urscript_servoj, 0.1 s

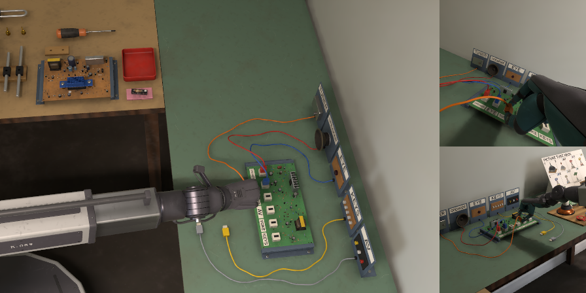R joints 13 80 129 29 -24 -9, 817 -113 92, 41 24 -88, 89 -33 32, 0, tips 14 32 121, 17 60 122, 7 33 70, -8 29 64, -17 31 57. Torso joints 552. Base. Camera 333 -633 1396, 31 44 -84, 88 -48 7
servoj([0.2329, 1.3980, 0.129, 0.4990, -0.4179, -0.1634])
rq_move(255)
set_thumb([0.014, 0.032, 0.121])
set_index([0.017, 0.060, 0.122])
set_middle([0.007, 0.033, 0.070])
set_ring([-0.008, 0.029, 0.064])
set_little([-0.017, 0.031, 0.057])
set_torso([0.552])
set_base([0.000, 0.000, 0.0000])

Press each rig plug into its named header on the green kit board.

servoj([0.2812, 1.4026, 0.168, 0.7280, -0.5439, -0.2702])
rq_move(254)
set_thumb([0.016, 0.049, 0.115])
set_index([0.018, 0.046, 0.118])
set_middle([0.007, 0.032, 0.071])
set_ring([-0.008, 0.029, 0.063])
set_little([-0.017, 0.031, 0.058])
set_base([0.000, 0.000, 0.0002])
